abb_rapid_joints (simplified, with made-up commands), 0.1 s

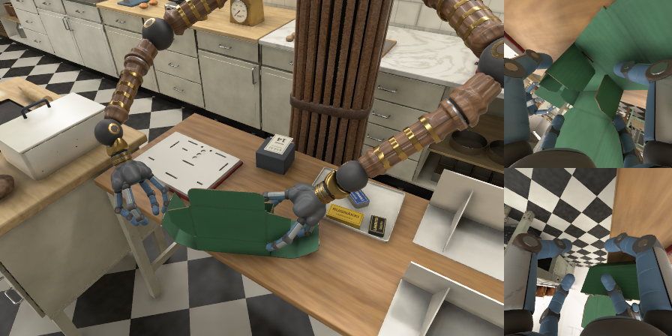R joints 55 66 -103 62 113 -47 -127, 813 -342 65, 29 55 -78, -54 77 34, 80, tips 0 -49 179, 50 0 179, 0 50 179, -50 0 179. L joints 37 80 -132 92 127 -5 -59, 698 31 68, 26 -68 -69, -19 67 -72, 133, tips 0 69 179, 87 0 178, 0 -83 179, -85 1 178. Torso joints 517. Base. Camera 1333 276 863, -69 -33 -65, -41 91 -3
T_ROB_R: MoveAbsJ [54.5,66.0,-103.1,62.1,112.6,-47.3,-127.0], v10, fine, tool0;
T_ROB_R: g_MoveTo 79.6;
T_ROB_R: Set_thumb [0.0,-49.3,178.5];
T_ROB_R: Set_index [49.9,0.4,178.7];
T_ROB_R: Set_middle [0.1,49.9,178.6];
T_ROB_R: Set_ring [-49.7,-0.2,178.9];
T_ROB_L: MoveAbsJ [36.9,80.3,-131.8,91.6,127.4,-4.7,-59.1], v10, fine, tool0;
T_ROB_L: g_MoveTo 133.0;
T_ROB_L: Set_thumb [0.0,69.4,178.5];
T_ROB_L: Set_index [86.7,-0.4,178.0];
T_ROB_L: Set_middle [-0.1,-83.2,179.2];
T_ROB_L: Set_ring [-85.4,0.7,178.3];
Set_torso [517.3];
Set_base [0.0,0.0,0.0];

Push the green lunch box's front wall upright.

T_ROB_R: MoveAbsJ [57.0,65.6,-104.4,66.6,111.9,-45.4,-123.6], v200, fine, tool0;
T_ROB_R: g_MoveTo 79.7;
T_ROB_R: Set_thumb [0.0,-48.8,178.5];
T_ROB_R: Set_index [50.0,0.4,178.7];
T_ROB_R: Set_middle [0.2,50.1,178.6];
T_ROB_R: Set_ring [-49.6,-0.2,178.9];
T_ROB_L: MoveAbsJ [37.3,79.1,-131.1,90.9,126.9,-5.4,-60.0], v50, fine, tool0;
T_ROB_L: g_MoveTo 149.8;
T_ROB_L: Set_thumb [0.0,86.0,178.4];
T_ROB_L: Set_index [82.7,0.2,178.5];
T_ROB_L: Set_middle [-0.1,-83.6,179.2];
T_ROB_L: Set_ring [-81.9,-0.5,178.9];
Set_torso [516.5];
Set_base [0.0,0.1,0.0];
